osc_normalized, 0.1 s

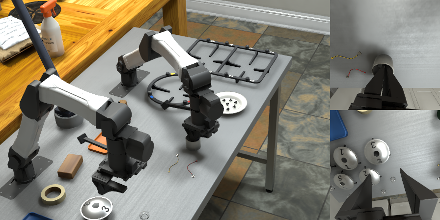R 400 -295 857, -5 -1 -100, -3 100 -1, 75. L 461 73 766, 6 -3 -100, 20 98 -2, 3. Camera 1171 -1145 1912, -45 68 -59, 86 51 -7

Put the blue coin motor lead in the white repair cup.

[0.000, 0.000, 0.000, 0.000, 0.000, 0.000, -1.00, 0.000, 0.000, 0.000, 0.000, 0.000, 0.000, 0.53]
